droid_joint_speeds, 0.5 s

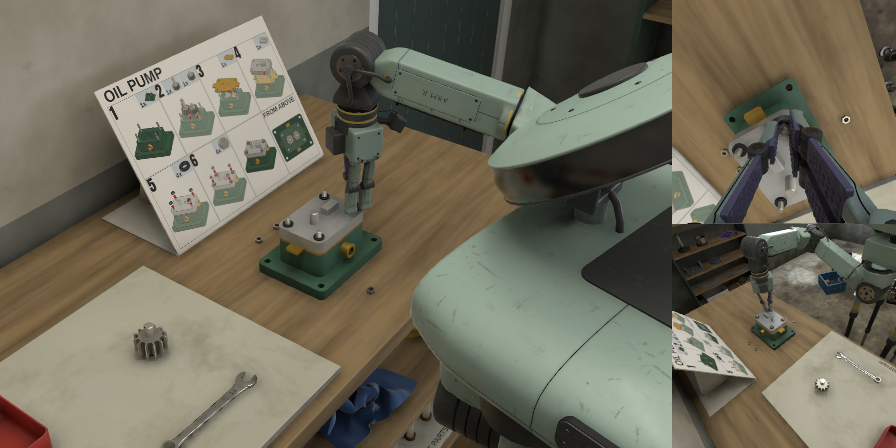R joints 76 114 -76 97 -64 100 132, 666 -185 108, 0 0 -100, -96 29 0, 11. Torso joints 581. Base. Camera -154 598 848, 61 -55 -57, -67 -75 1

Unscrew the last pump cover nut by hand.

[-0.03, -0.10, 0.07, 0.00, -0.08, 0.09, -0.74, 1.00, 0.000, 0.000, 0.000, 0.000]
